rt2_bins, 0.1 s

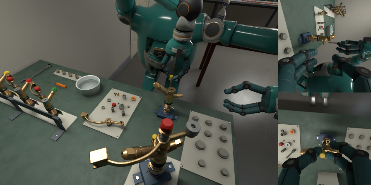R 411 128 208, -1 -1 -100, -13 99 -1, 10, tips 0 -14 146, 12 19 147, -12 7 145. L 450 332 199, -4 -94 -34, -10 -34 94, 30, tips 0 24 145, 12 -23 146, -12 -23 146. Base. Camera 881 174 537, -67 -27 -69, -39 92 2

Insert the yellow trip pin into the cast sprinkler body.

0 128 129 128 128 128 128 255 128 128 128 128 128 128 128 128 128 128 128 128 128 128 128 193 128 128 128 128 128 128 128 128 128 128 128 128
